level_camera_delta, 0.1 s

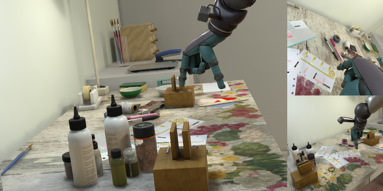R 119 184 1012, -1 100 1, -73 -1 69, 72, tips 15 -12 123, 16 105 124, 6 43 75, -10 40 66, -21 39 59. Camera 300, -2 19 98, 99 12 0

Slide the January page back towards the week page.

R537488492500500499501t500500500i500500500m500500500r500500500l499500500
